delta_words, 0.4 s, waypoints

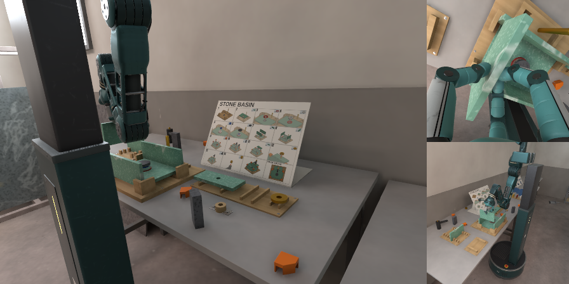R -381 168 990, 17 98 10, 74 -6 -67, 4, tips 0 -19 151, 5 3 146, -5 3 146. Base. Camera 383, -2 26 96, 100 7 0

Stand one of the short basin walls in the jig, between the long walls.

R left 5 down 107 away 1 tipaway 4 tipleft 1 open 43t500544465i464479456m536479455 B500500500
